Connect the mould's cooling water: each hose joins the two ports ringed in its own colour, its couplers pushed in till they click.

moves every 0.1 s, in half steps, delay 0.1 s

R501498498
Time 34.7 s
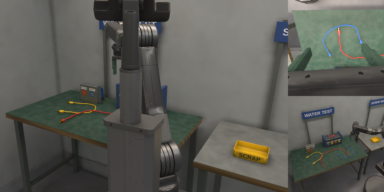C518 R480585588500600500409500541110e502527498

B500502500
B501507500
B502515500
B503523500
R498500499 B504530500
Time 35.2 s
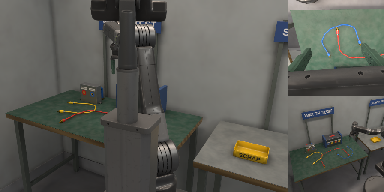C518 R477585591500600500409500541110e499527500

B505536500
B506542500
B507548500
B508554501
B508558501
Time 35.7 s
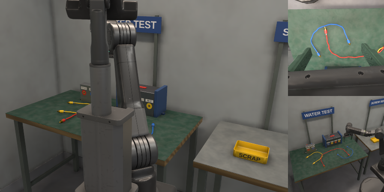C518 R458585602500600500409500540110e482527511

B509562500
B509566500
B510569500
B510571501
B510572500
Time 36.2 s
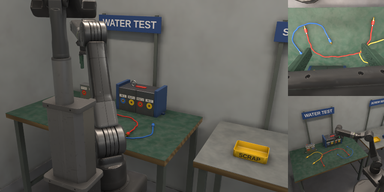C518 R428585621500600500409500540110e453527529

B510572500
B510572500
B510571501
B510570501
B510567500
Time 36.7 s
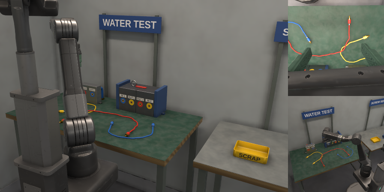C518 R394585641500600500408500540110e419527549

B509563500
B508559500
B507555501
B507550500
B506543500
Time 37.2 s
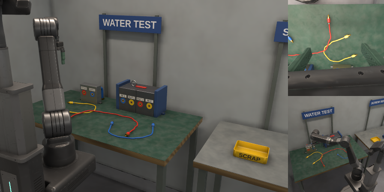C518 R367585658500600500408500540110e391527567

B506537500
B505531500
B503524500
B502516500
B501509500
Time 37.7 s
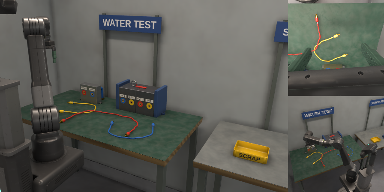C518 R352585668500600500408500540110e374527577

hold
hold
hold
hold
hold
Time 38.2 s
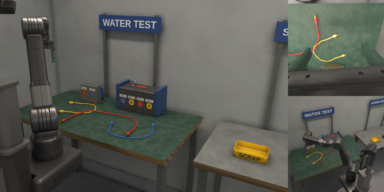C518 R351585668500600500408500540110e372527578

hold
hold
R509518495502492501460
R517536491503482500460
R522544492504468498460
R521544493507454498500
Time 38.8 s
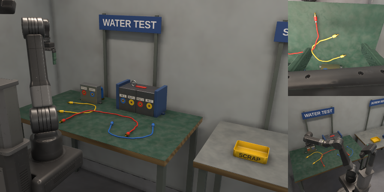C518 R352589667500600500406500534110e373527577

R521546493508444499500
R520546490510438500460
R520544490510438500468
R522544492509438502500
R521546493509436502500
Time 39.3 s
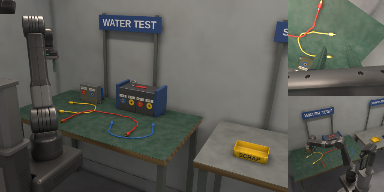C518 R357602666499600508401500484038e376524572

R519546492509436505500
R517544491509438505500
R517544491508438506500
R516544489508436506500
R519544489505436506500
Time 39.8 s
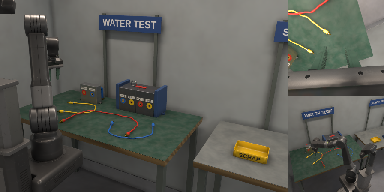C518 R362615664489599512426500432038e379524571

R519544489505436506500
R517546488504436508500
R517546488504438508500
R518546486503438510500
R518544486501436508500
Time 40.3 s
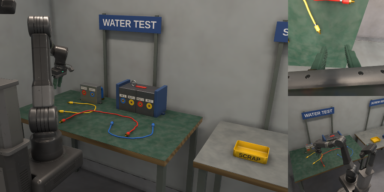C518 R366627662476597506476500403038e382525577

R519544485501436508500
R519546485498436509500
R519546485498436509500
R519544485497436508500
R522544484497438508500
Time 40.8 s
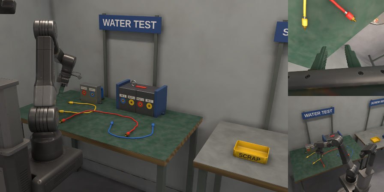C518 R371640658469594488535500406038e384531589

R522546484494438508500
R522544484494438508500
R522544484495444506500
R524544486496454505500
R523544487497468500500
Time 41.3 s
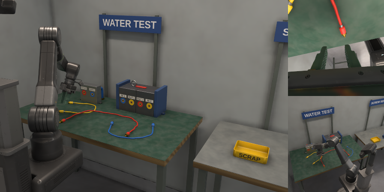C518 R377652655475591468579500439038e384540602

R520538490500482500500
R511522493
R505506496500498500500
hold
hold
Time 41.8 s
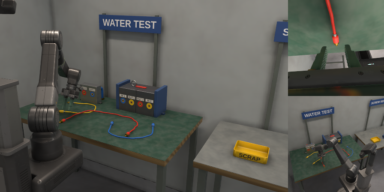C518 R381660653480591463588500453038e384544607

hold
hold
R501498496
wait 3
R496520489
R489544479502496501500
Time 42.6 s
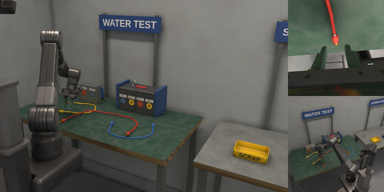C518 R381660653480591463588500453038e384544607

R484562472
R484564472500496500500
R487554475
R492538481
R499518489
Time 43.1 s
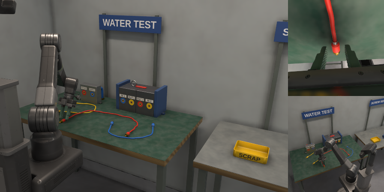C518 R377675647481591462590500456038e380549612

hold
R500498497
R500498497500500500462
hold
hold
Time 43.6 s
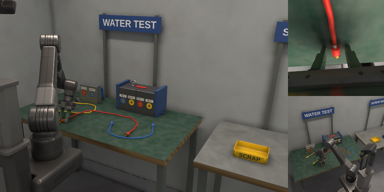C518 R377677646481591462590500455038e380550612

hold
R501498498
hold
hold
hold
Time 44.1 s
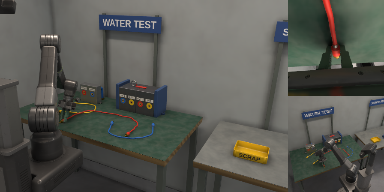C518 R377677646481591462590500455017e380550612

R501478506502500501500
R501456516502504501500
R500452526502516501500
R498460532499530502500
R496466540499546502500
R496472545500558500500
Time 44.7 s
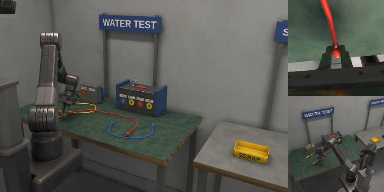C518 R377669651476591465584501445017e382546610

R496476548500564500500
R496480550502564501500
R498484552502564501500
R497488553500564500500
R497490553500564500500
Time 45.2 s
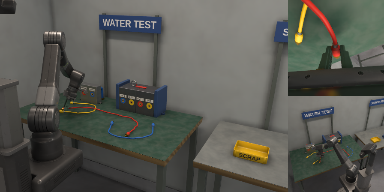C518 R375663665461590483541501409017e387545608

R500492556501564498500
R503492555501564498500
R501494554502564501500
R501496554502564501500
R504496554500564500500
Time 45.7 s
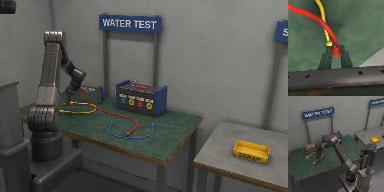C518 R375661680458591508483501401017e388544608

R504496554500564500500
R504496554501564498500
R505496552501564498500
R505496552500564500500
R506496551502564501500
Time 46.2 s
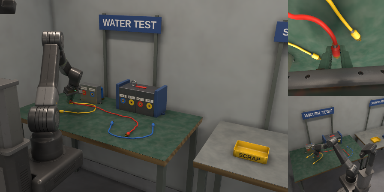C518 R376661695470591530431501428017e384545608

R508496552502564501500
R508496552500564500500
R509496550500564500500
R508496549501564498500
R509496547501564498500
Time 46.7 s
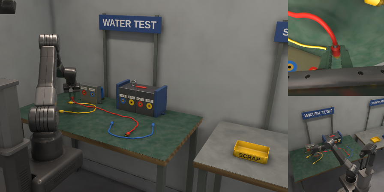C518 R378661709491591541402501478017e378550612

R512498547502566501500
R513496545502564501500
R513496545500556500500
R513498545500546500500
R514500541503528500500
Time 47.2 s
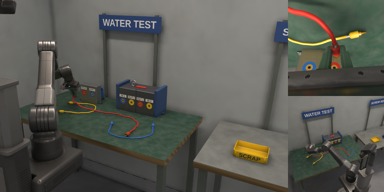C518 R380660723515591539406501534017e373560620

R514498534503512500500
R511496519
hold
R501498498
hold
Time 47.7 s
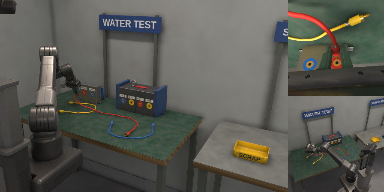C518 R383660730521590537411501546017e372567625

R503500500
R508500506499502502500
R513500515
R515500519
R513500515502500501500
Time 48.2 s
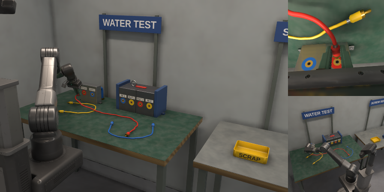C518 R384661733520591537412501547017e373569627

R512498514
R511496516
R511498516
R509498515
R511498516
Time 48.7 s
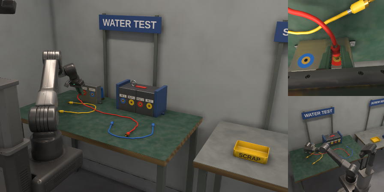C518 R387661737520591537412500547017e375573630

R514498521
R518498529
R520498533
R518500532
R515500527
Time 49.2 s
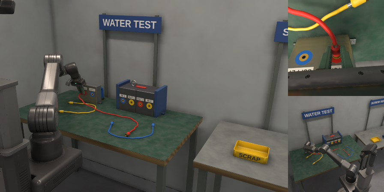C518 R389661740519592534412501547017e375579633

hold
hold
R505500509
R496500495
R496498492
hold
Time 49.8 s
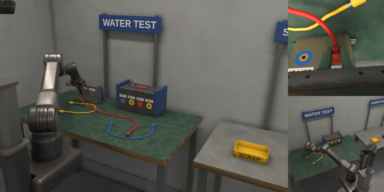C518 R389661740520591536412500547017e375577632

hold
R502498497500500500513
R504498498500500500521
hold
R501498498
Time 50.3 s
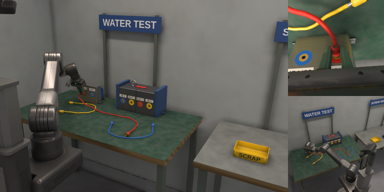C518 R389661740520591537412500547017e375576631

R501498498
hold
hold
hold
R502470484500502500500
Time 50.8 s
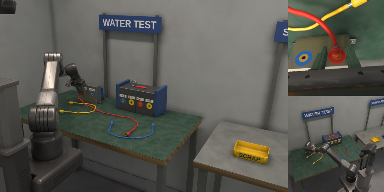C518 R389661740520591537412500547038e375577631

R507446468500506500500
R528440441500520500500
R551456421500536500500
R567472410500550500500
R572484407500558500500
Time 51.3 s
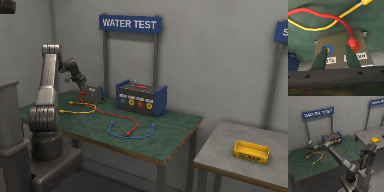C518 R396650727526591533422500563038e377563624

R574494405500564500500
R575496407500566500500
R575498407498564499500
R574498405498564499500
R574500405500564500500
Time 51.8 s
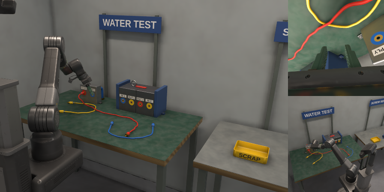C518 R416649702540591513470500595038e383552615

R572500404500564500500
R571498406499564502500
R571498406499564502500
R571498406498564499500
R568498406498564499500
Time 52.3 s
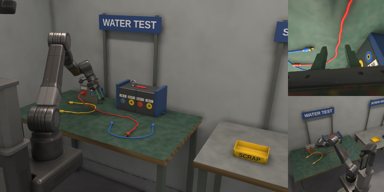C518 R435649678540591489528500596038e393546610

R567498408500564500500
R567498408500564500500
R565500406500564500500
R564502408500562500500
R564504411498562499500
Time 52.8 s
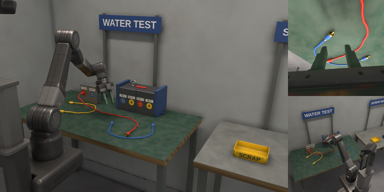C518 R453649653527591468577500563038e405543604

R564508411497564500500
R563514412499564502500
R562518411500562500500
R559524414500562500500
R559528417500562500500
